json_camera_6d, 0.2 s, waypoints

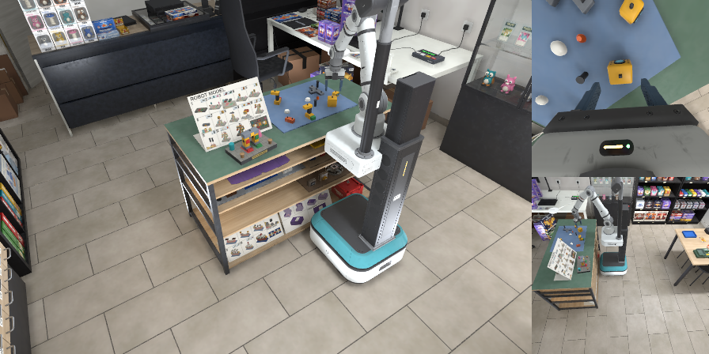R 410 -538 2124, 4 76 65, 100 2 -8, 74. Base. Camera 1120, -4 -76 -65
{"arm": {"position": [0.410, -0.538, 2.124], "rotation": [0.077, -0.654, 0.753, 0.996, 0.022, -0.083], "gripper": 0.074}, "base": [0.000, 0.000, 0.000]}

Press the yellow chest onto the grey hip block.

{"arm": {"position": [0.410, -0.533, 2.128], "rotation": [0.077, -0.654, 0.753, 0.996, 0.022, -0.084], "gripper": 0.074}, "base": [0.000, 0.000, 0.000]}
